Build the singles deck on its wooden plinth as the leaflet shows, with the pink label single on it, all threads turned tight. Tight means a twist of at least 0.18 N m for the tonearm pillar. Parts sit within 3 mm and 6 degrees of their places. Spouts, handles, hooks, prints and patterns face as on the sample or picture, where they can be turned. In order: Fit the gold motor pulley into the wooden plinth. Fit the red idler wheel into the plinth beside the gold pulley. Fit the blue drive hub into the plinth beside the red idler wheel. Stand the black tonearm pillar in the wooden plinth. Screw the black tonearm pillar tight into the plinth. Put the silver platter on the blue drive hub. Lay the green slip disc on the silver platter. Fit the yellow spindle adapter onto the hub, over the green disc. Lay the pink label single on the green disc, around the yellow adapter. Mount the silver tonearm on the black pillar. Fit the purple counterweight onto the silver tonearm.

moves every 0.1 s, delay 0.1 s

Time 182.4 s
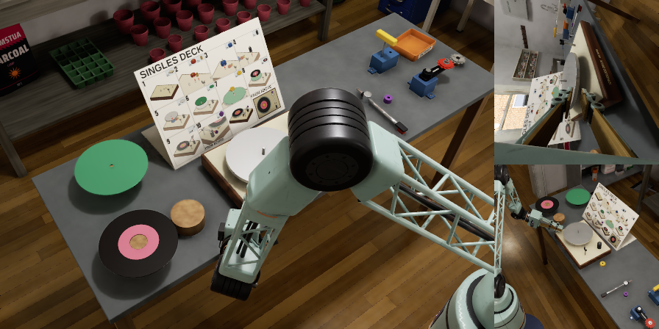C550 R505775455513532594496595468022e531636375

R462495501494483498500
R465495503494481498500
R464496505494480498500
R464496505494480498500
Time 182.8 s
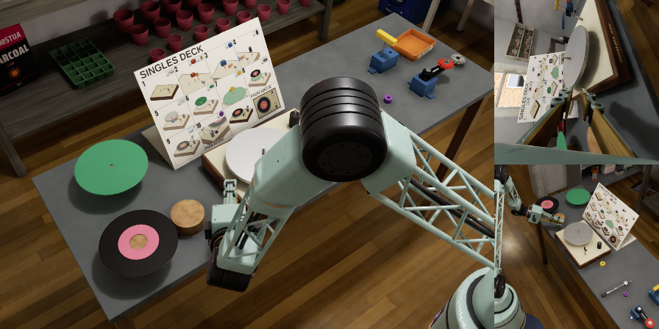C550 R489773456496539592507592462021e535630377

R464496505494480498500
R464497505493480498500
R465496506493480498500
R465496506493479498500
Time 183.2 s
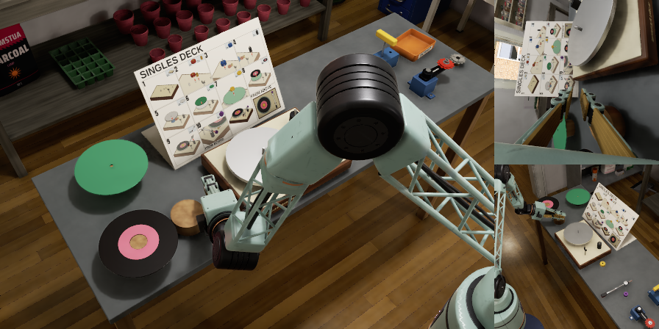C550 R474772459475546585520588458022e542624383

R464497506493479498500
R464497506493480498500
R464497506493480498500
R465496506493480499500
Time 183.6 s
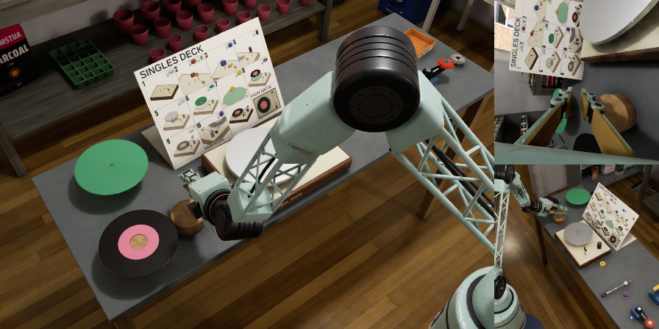C550 R460771462456554572535584458022e548619392

R465497507493480499500
R462498507493479498500
R461499508493480498504
R462500508495485499500
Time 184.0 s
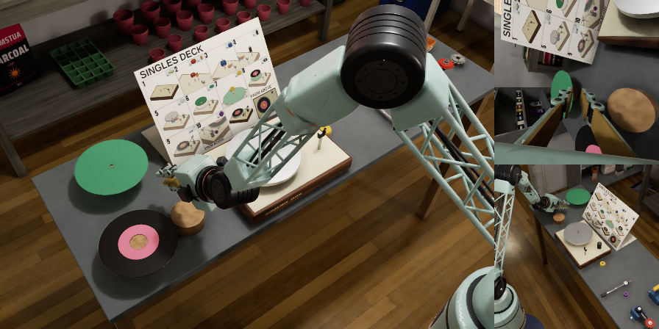C550 R444770465442561554548579462022e552617403

R465503507496490500500
R475505505
R488504504499497501500
R496502500
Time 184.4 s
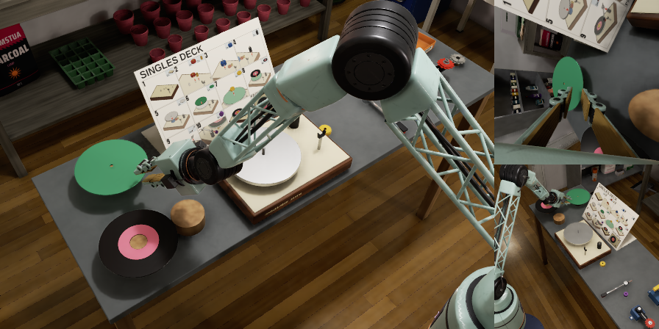C550 R431771468436565542555576465026e551621410

hold
R500501500
hold
hold
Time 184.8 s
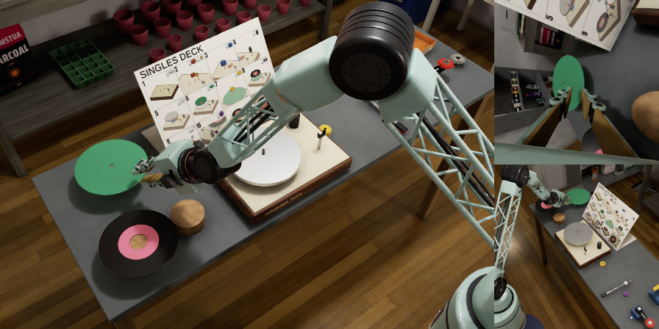C550 R430771468435564541555577466026e550622411

hold
hold
R501504500501500501500
R502508499502500503500
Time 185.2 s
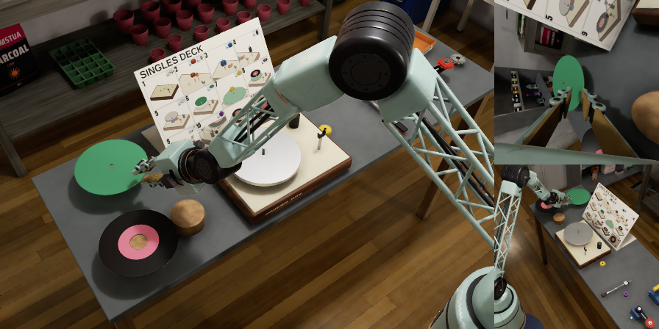C550 R430771468435564541554577466026e550622411

R503513499504500507500
R502514499507500511500
R500517500508500514500
R497518501509500515500
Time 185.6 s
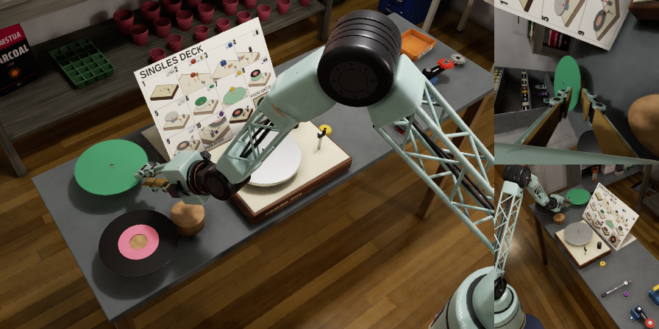C550 R431776468429554545546584472026e546626411

R493515504509500516500
R489512506509500516500
R487509507508501514500
R489506506506501511500
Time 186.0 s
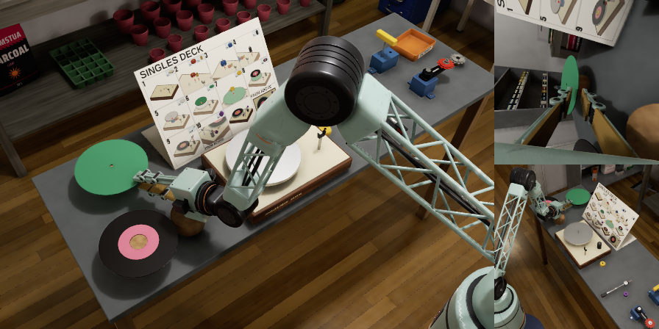C550 R428782470420533550528594482026e534641415

R492503505504500507500
R494502505
R496501503501500501500
hold
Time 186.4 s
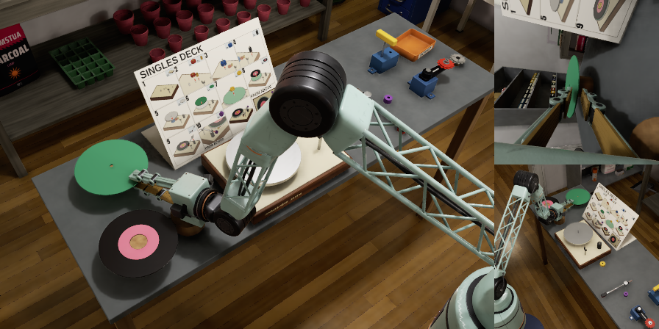C550 R424783472418525551521597487025e528650417

R500500500
R500500500500500500474
R500499500
R500496500
R500492500
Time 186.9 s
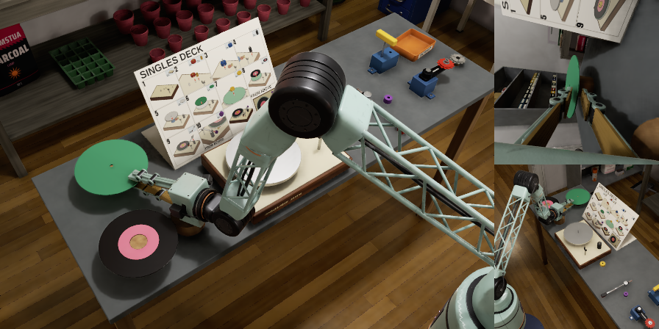C550 R424783472418524552521597487021e528650417

R500488500
R500486500
R501487500
R501493500
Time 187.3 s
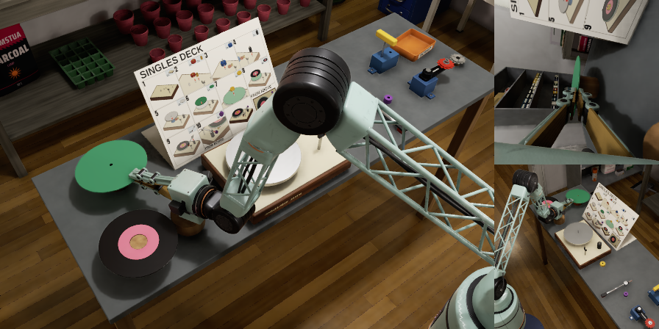C550 R424778472418523552519597488003e530647416

hold
hold
hold
R500494500
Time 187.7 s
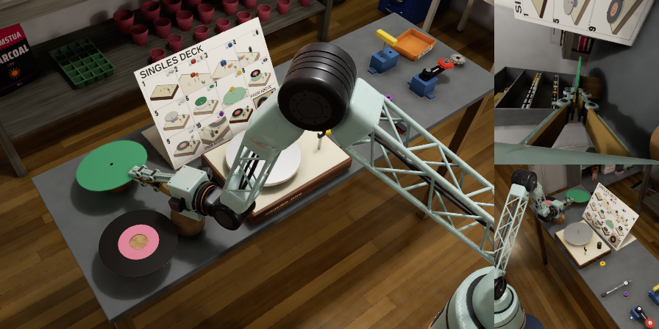C550 R424776472418524552520597487002e531645416

R501486499
R505473497500501500500
R512466494500502501500
R525467488499507503500
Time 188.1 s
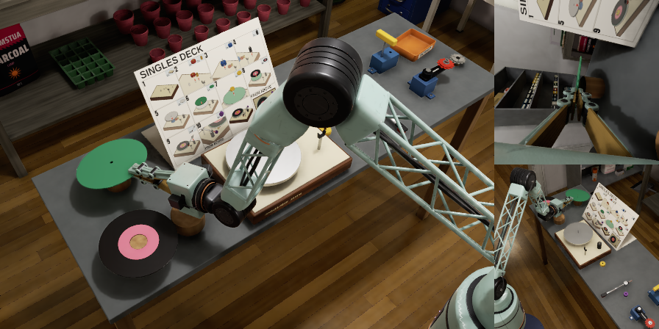C550 R425771472418525552521597487002e534640414

R538472484498511504500
R546480482499515504500
R550487483500518503500
R553492485500520503500
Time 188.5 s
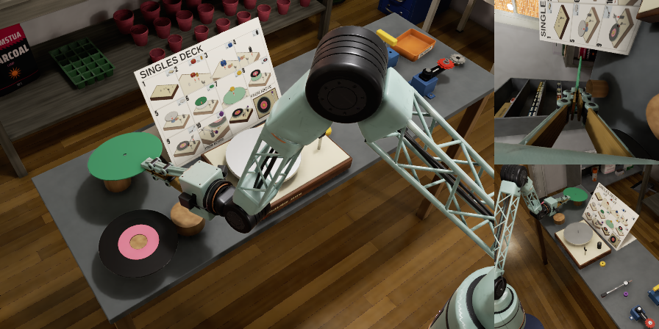C550 R439759465424523561515597482002e541628404

R554495489501521502500
R554497493502521502500
R553499496503521502500
R550501500504520502500
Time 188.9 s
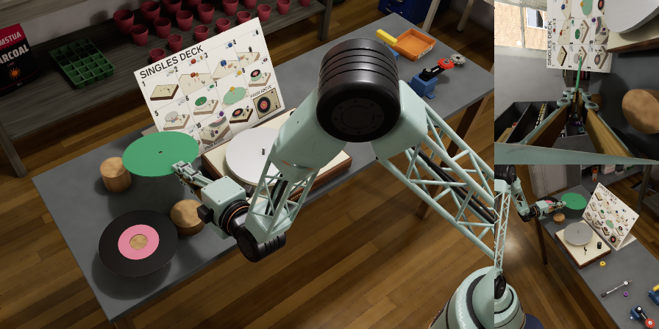C550 R461756460442521578507597479002e542625389

R548503504504521501500
R546503507504521501500
R544503508504521501500
R542504509505520501500
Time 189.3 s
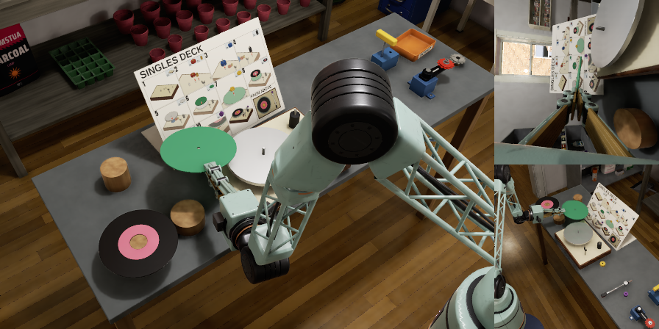C550 R481757460464517592500598481002e538627381

R541506510505520501500
R542507512505520500500
R544508512504519499500
R541510510503513497500
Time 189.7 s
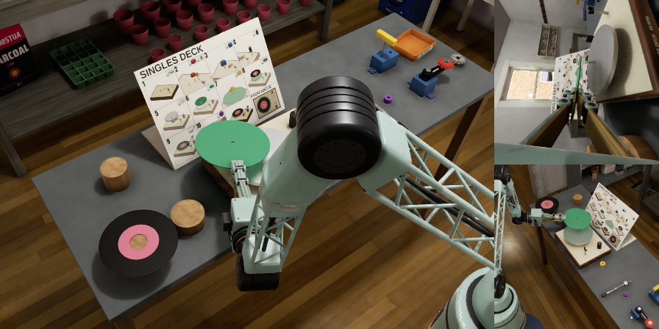C550 R498759464490512599495599487002e533633379

R535510507502508495500
R524509504501504495500
R513507502
R504504500
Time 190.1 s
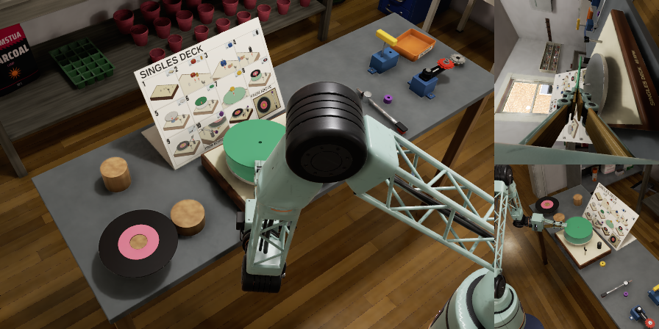C550 R512762466502510599499599490002e530637381

R501503500
R500501500501501499500
hold
hold
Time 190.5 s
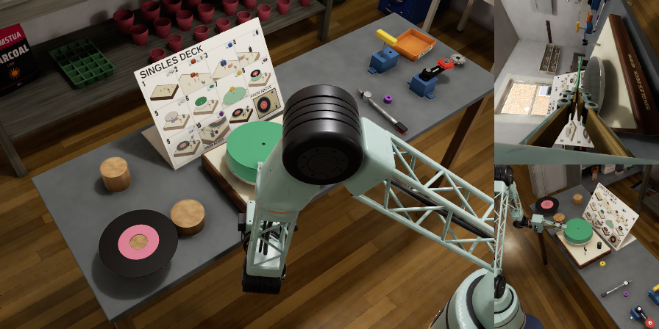C550 R513764466504510599500600490002e529639381

hold
hold
R500502500
R500504500
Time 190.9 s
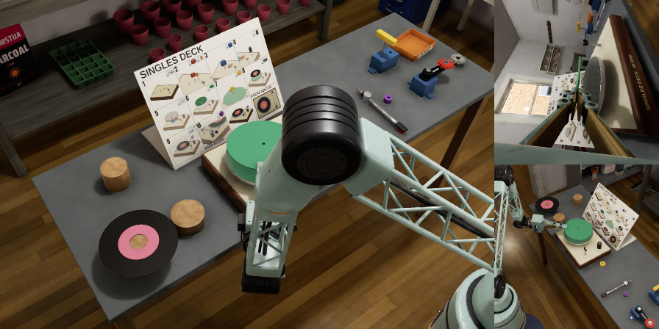C550 R513764466504510599500600490002e529639381

R500508500
R501510500
R500512500
R500512500
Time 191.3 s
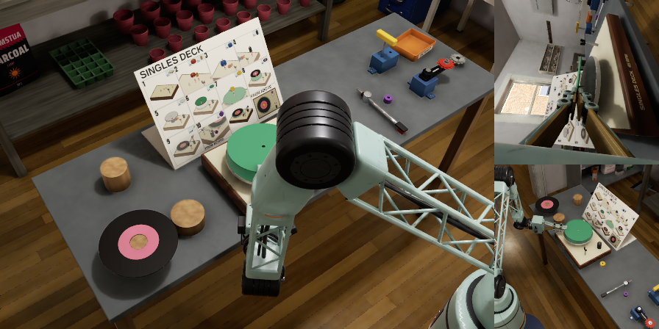C550 R513767466504509599500600491002e527642381

R500511500
R500509500
R500505500
hold
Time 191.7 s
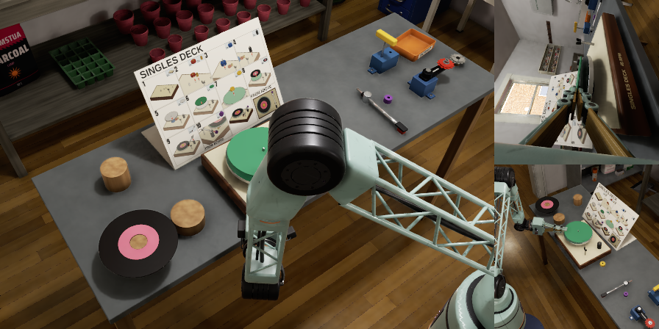C550 R513771466505509599500600491002e524646381

hold
R500500500500500500510
R500498500499500500508
R500498499493500500500
R500498498486500500500
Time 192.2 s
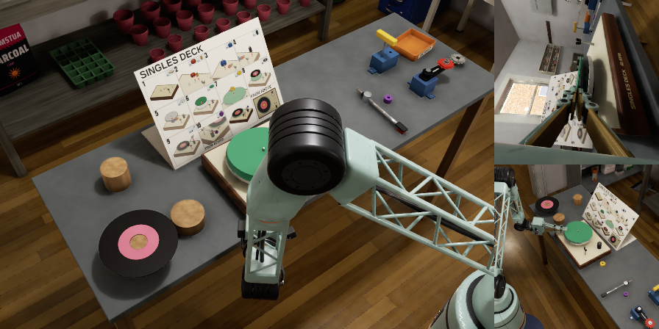C550 R513771466505510599500600490009e524646381

R501498497481500500500
R500497495479500501500
R500497495479500501500
R500497495479499500500
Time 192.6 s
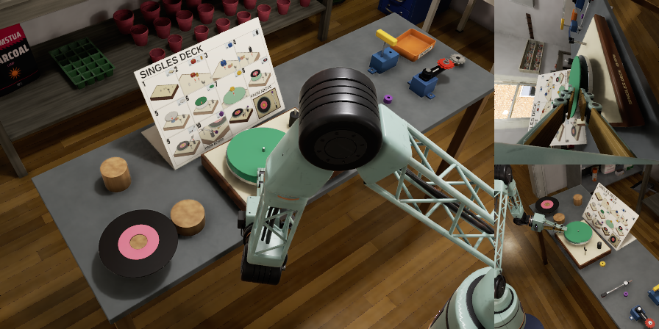C550 R513770465505531595499595469014e537629383

R500498497479499500500
R500498498479500501500
R499500499479500501500
R499501500481500500500
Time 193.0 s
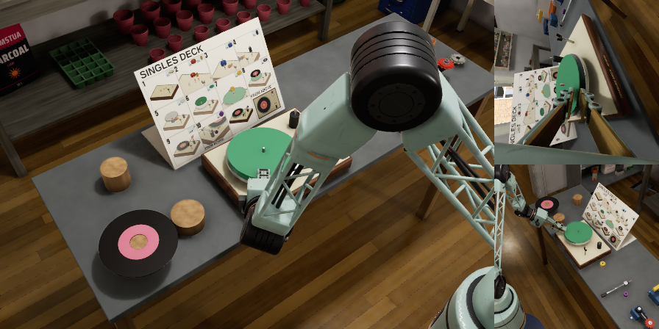C550 R513770463504556583498583444014e554613387

R500503498485500500500
R500505496490500501500
R500504497
hold
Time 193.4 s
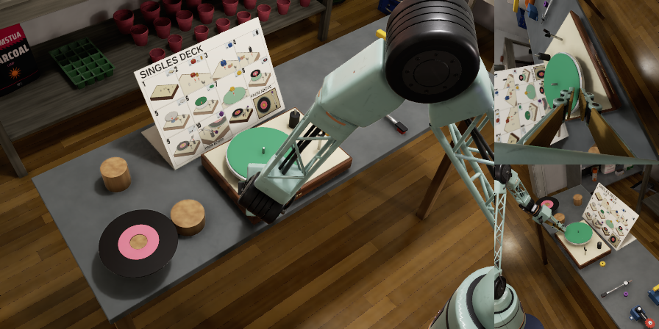C550 R513771463503572569497569428014e564606392

hold
hold
R502495498
R506489498500499500500
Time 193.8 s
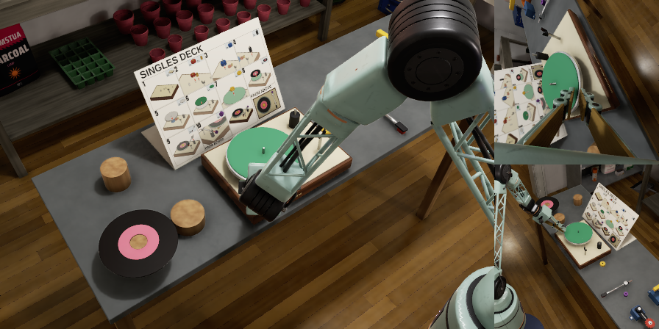C550 R513771462503573569497569427014e565605393

R518481505499498502500
R529477516497496503500
R534477526495493504500
R532481529494490505500
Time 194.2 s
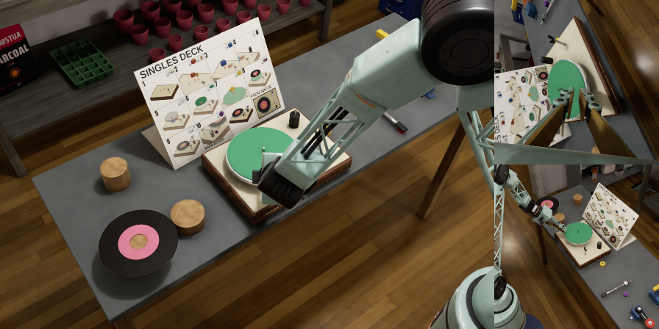C550 R521763466498574567498567426014e575599393

R529487531494489505500
R526490530494490504500
R523492530494492503500
R521494531494492503500
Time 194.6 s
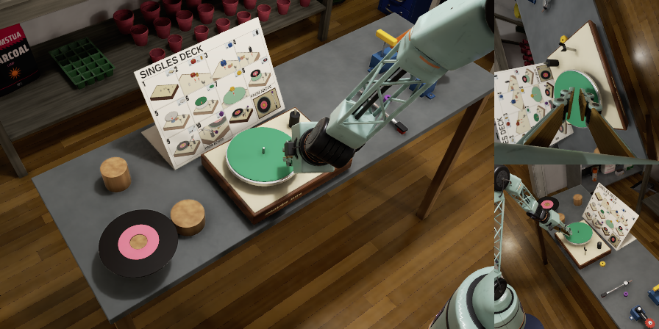C550 R533758478483579559505560420014e598589401

R520495532494492502500
R520497533494492501500
R518498534495493501500
R518500535495492500500
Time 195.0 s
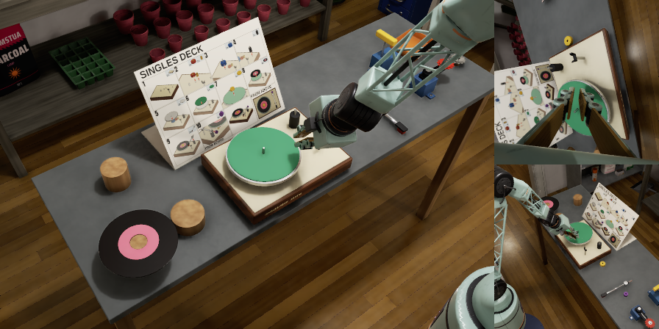C550 R542756491474583548513553416014e611585409

R517501536495492499500
R515503534495492499500
R512503529496492498500
R511504526497493497500
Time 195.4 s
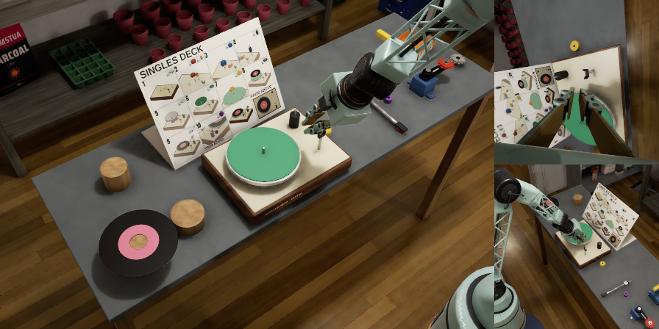C550 R549757505469587538524546414014e618586419

R510504525497493497500
R510505528497492496500
R513510535496489493500
R515513540495486491500
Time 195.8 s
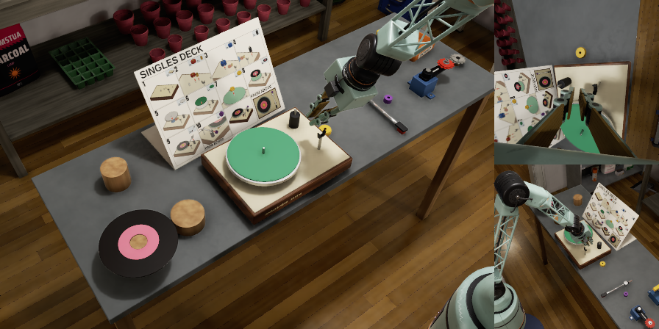C550 R554759516469590529536540416014e620589429

R515515542495485489500
R514517538496485489500
R513519534496486488500
R513523531497487487540
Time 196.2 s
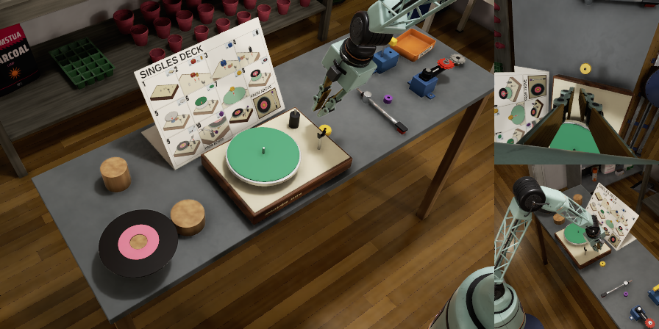C550 R561765532477596514559525424014e619597446

R513529528497487485540
R513536522496489486540
R511542511496492488540
R509539500496496492500
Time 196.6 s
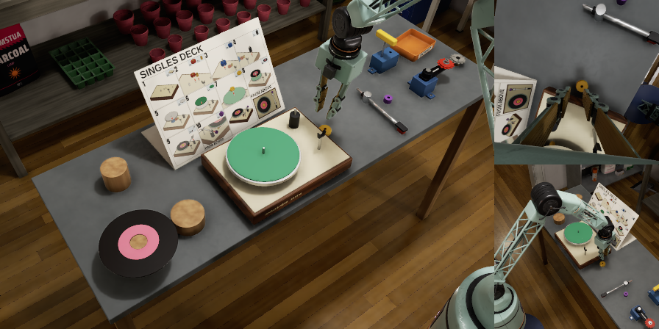C550 R567778543494600503575507434041e612609462

R504527495498498495500
R501515496
R499506497
hold
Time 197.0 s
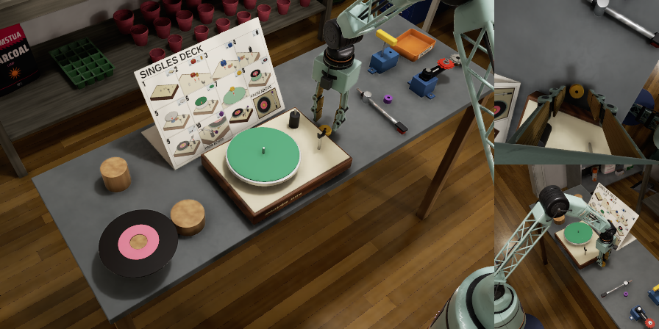C550 R569788541500600500577500436060e607617470

hold
R500500499
hold
hold
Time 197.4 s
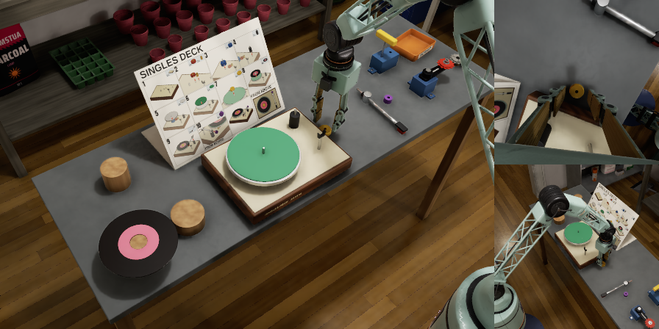C550 R569788541500600500577500436060e606617470

hold
R500505500
R500511499
R500517499
R500517499
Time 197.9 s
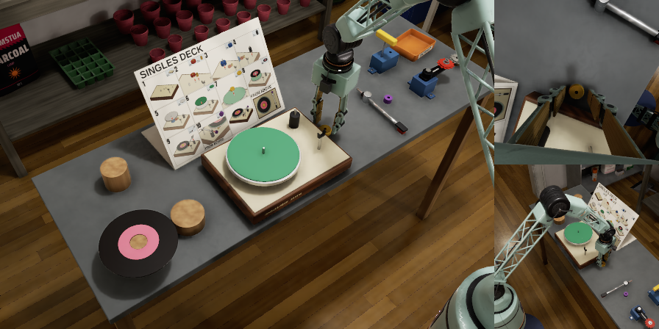C550 R569791541500600500577500436060e606618471

R500513500
R500508500
R500503500
hold
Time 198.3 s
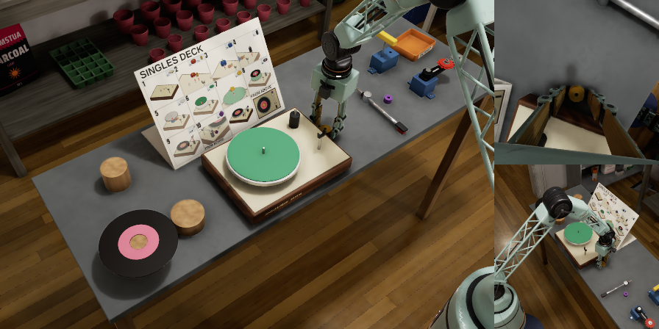C550 R569796541500600500577500436060e604621474

R500500500
R500500500500500500478
hold
hold
hold
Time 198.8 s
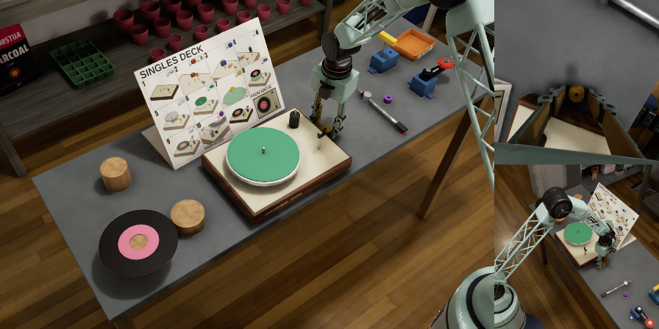C550 R569796541500600500577500436054e604621474

hold
hold
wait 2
R500493500
R500484500
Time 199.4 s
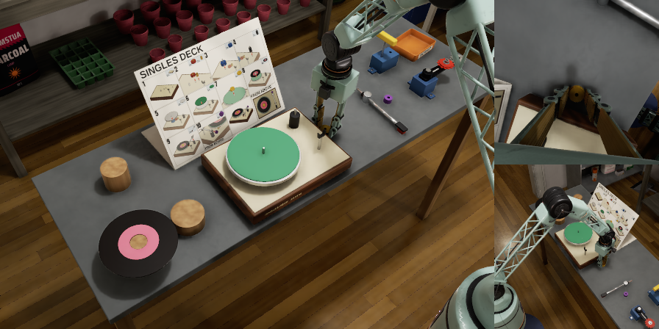C550 R569796541500600500577500436042e604621474

R501468499
R500456497
R497449490
R490452481
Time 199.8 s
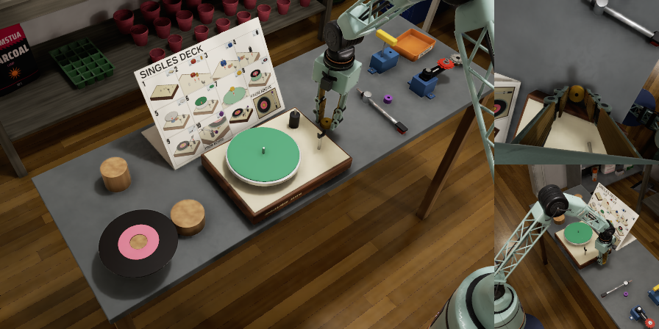C550 R569785540500600501577501436042e608615468

R479463472
R469472466
R461482463
R458486463498500500500
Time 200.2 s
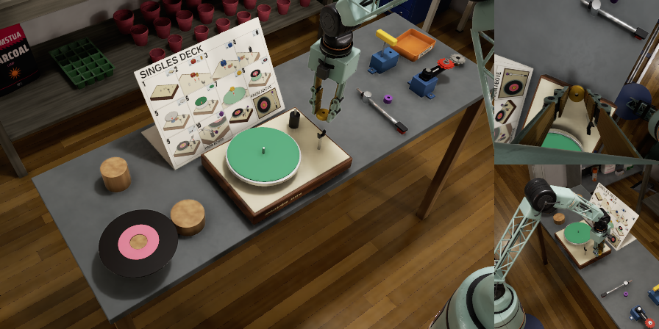C550 R561768530500600502577501436042e608605454

R457489463
R456491464
R456492463
R456493463
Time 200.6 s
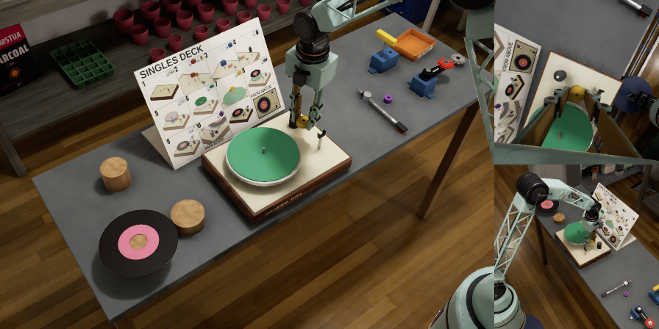C550 R543763516501600501577500436042e600603444

R455494463
R456495464
R461498468
R468500473
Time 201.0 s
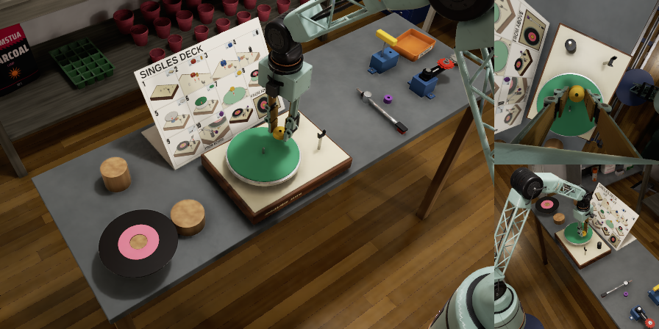C550 R524760501501600501577500436042e591603436

R479502482
R489503491
R496504497
hold
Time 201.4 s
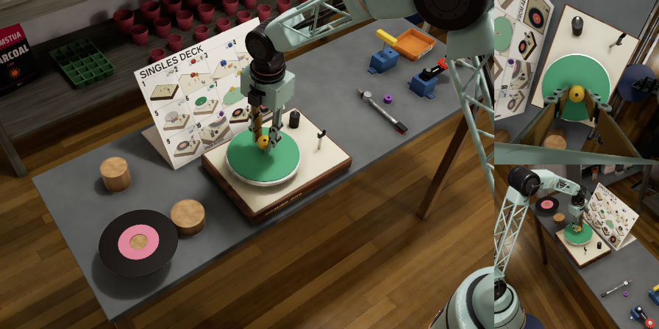C550 R515760493501600501577500436042e586604433

hold
hold
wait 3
R500502500
R500505500
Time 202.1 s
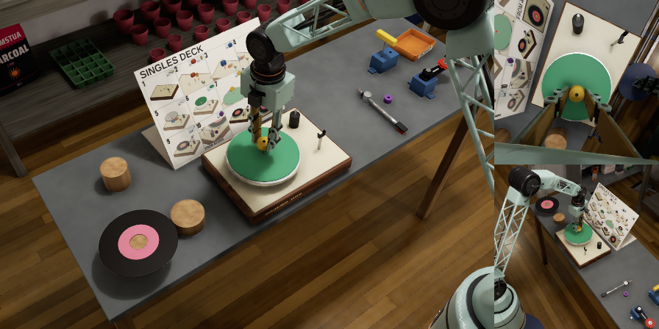C550 R514761493500600500577500436042e586604433

R500508500
R500510500
R500511500
R500512500
